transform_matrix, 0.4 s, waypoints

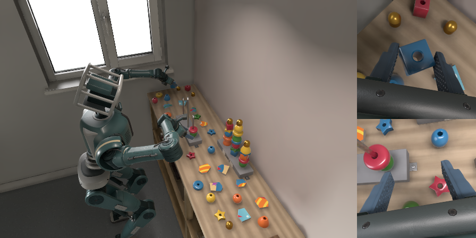R 480 -77 161, 69 9 -72, 13 -99 0, 69. L 567 539 136, 61 33 -72, 47 -88 0, 50. Base. Camera 111 -1122 1166, 22 75 -63, 95 -30 -3
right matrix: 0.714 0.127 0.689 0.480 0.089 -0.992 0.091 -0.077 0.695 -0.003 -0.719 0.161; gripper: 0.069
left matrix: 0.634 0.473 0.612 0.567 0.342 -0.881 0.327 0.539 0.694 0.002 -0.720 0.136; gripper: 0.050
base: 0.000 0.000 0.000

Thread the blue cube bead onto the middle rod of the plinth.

right matrix: 0.714 0.128 0.689 0.480 0.089 -0.992 0.091 -0.077 0.695 -0.004 -0.719 0.161
left matrix: 0.666 0.374 0.645 0.552 0.269 -0.927 0.260 0.448 0.696 0.001 -0.718 0.180; gripper: 0.040
